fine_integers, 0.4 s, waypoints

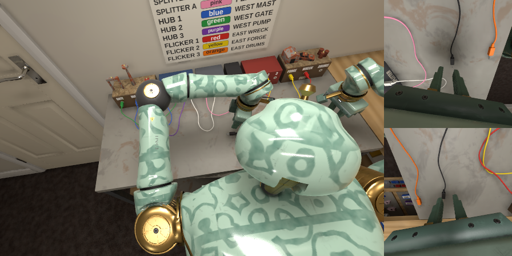R 428 -390 76, 3 -17 -99, 98 20 -1, 24. L 459 -28 77, 6 16 -98, -94 34 0, 24. Base. Camera 96 128 692, 51 2 -86, -13 -99 -9
42793,-38976,7588,19012,23347,-1679,2398,45922,-2838,7672,-17202,24502,1501,2399,0,0,0

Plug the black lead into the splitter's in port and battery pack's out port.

41470,-41038,4312,22297,20449,-1920,2398,44953,-3294,4336,-20288,22195,1807,2399,-1,15,0
